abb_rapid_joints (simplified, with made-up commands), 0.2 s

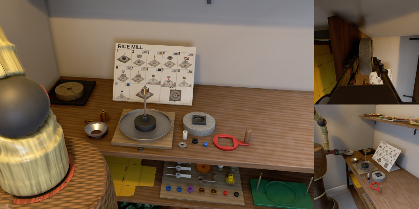R joints -40 41 77 66 47 -80 -87, 564 186 57, 97 -13 -21, 21 -3 98, 43. Torso joints 394. Base. Camera -502 -225 840, 84 -9 -54, -11 -99 1
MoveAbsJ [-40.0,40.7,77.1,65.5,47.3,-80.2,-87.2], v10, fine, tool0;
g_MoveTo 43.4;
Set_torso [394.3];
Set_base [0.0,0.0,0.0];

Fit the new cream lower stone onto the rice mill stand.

MoveAbsJ [-40.1,41.0,77.1,65.4,47.5,-80.5,-87.7], v10, fine, tool0;
g_MoveTo 3.5;
Set_base [-0.1,0.0,0.0];
